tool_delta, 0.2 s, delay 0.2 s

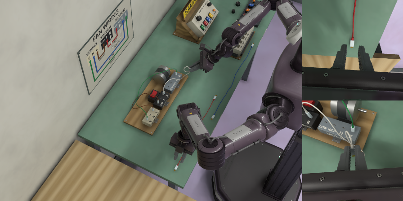R 177 1567 1252, -70 72 4, 6 0 100, 8. L 93 1611 764, -16 94 -30, 87 -1 -49, 22. Base. Camera 1667, -2 83 56, 100 2 0

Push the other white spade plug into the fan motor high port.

R517440521470536522496 L500500500 B500500500
